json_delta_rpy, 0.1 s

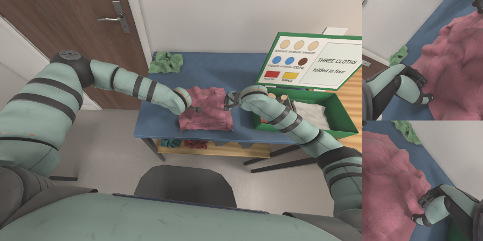R 501 -181 839, 0 -1 -100, 99 12 -1, 26, tips 13 20 104, 18 58 105, 4 58 106. L 470 43 839, -1 0 -100, -100 -10 1, 26, tips 13 -20 105, 18 -59 105, 4 -58 105. Base. Head 6 54. Camera 134 7 1340, 46 6 -88, 10 -99 -1

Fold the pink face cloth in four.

{"right": {"position": {"x": -0.1, "y": -0.3, "z": -0.8}}, "left": {"position": {"x": 0.1, "y": -0.3, "z": -0.5}}}
